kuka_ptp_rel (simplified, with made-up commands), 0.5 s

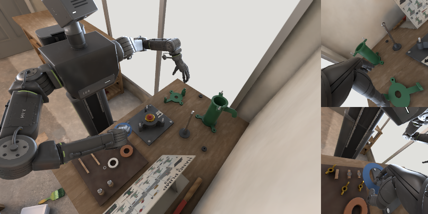R joints 93 33 -116 113 122 -52 -77, 338 -41 105, 0 -1 -100, -73 69 -1, 7, tips 15 24 91, 15 50 92, 5 37 53, -8 35 47, -18 35 43. L joints -53 47 70 134 76 -76 3, 294 457 206, 0 0 -100, -100 0 0, 81, tips 13 10 103, 18 -89 104, 3 -89 105, -11 -90 102, -24 -88 86. Torso joints 718. Base. Camera 717 -216 839, -40 50 -77, 71 70 7

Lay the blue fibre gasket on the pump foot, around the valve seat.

R: PTP_REL {A1 4.64, A2 -19.20, A3 -3.51, A4 -5.67, A5 -5.49, A6 19.07, A7 31.24}
R: GRIP(0.0)
L: PTP_REL {A1 -0.10, A2 -0.08, A3 -0.09, A4 0.03, A5 -0.08, A6 0.16, A7 -0.03}
SET_torso({t1 0.8})
